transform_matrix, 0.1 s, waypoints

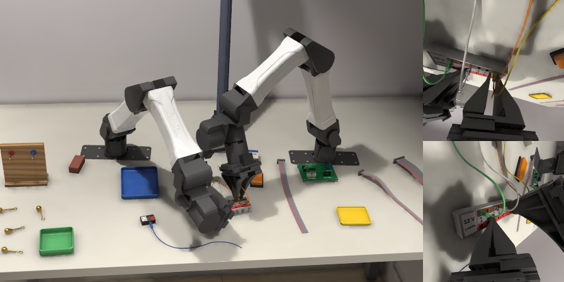R 330 -12 31, -43 61 -67, -37 55 74, 0. L 291 35 38, 44 24 -87, -49 87 -1, 12. Camera 1728 -114 1160, -83 4 -55, 2 100 5
right matrix: -0.819 -0.374 -0.435 0.330 -0.573 0.553 0.605 -0.012 0.014 0.745 -0.667 0.031; gripper: 0.000
left matrix: -0.753 -0.489 0.441 0.291 -0.429 0.872 0.236 0.035 -0.500 -0.012 -0.866 0.038; gripper: 0.012

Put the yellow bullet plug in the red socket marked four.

right matrix: -0.819 -0.374 -0.435 0.329 -0.573 0.556 0.602 -0.013 0.016 0.743 -0.669 0.031
left matrix: -0.760 -0.480 0.438 0.292 -0.417 0.877 0.238 0.037 -0.499 -0.002 -0.867 0.038; gripper: 0.000
